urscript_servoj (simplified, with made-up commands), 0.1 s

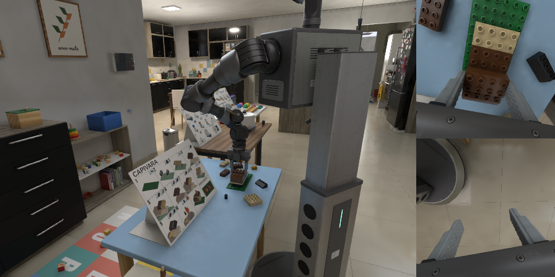R joints 65 66 -121 130 -50 -39 -89, 241 -380 142, 0 0 -100, 78 -63 0, 74. L joints 64 19 -124 113 -59 -38 -49, 291 163 75, 0 0 -100, -76 -65 0, 62. Torso joints 889. Base. Camera -670 797 619, 86 -41 -30, -44 -90 -3
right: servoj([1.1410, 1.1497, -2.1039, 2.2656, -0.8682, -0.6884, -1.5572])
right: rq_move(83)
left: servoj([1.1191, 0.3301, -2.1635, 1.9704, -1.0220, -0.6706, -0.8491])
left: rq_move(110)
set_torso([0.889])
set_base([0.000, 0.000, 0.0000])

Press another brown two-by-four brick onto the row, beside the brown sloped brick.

right: servoj([1.1411, 1.1481, -2.1041, 2.2650, -0.8695, -0.6886, -1.5556])
left: servoj([1.1071, 0.3329, -2.1656, 1.9510, -1.0045, -0.6741, -0.8740])
left: rq_move(133)
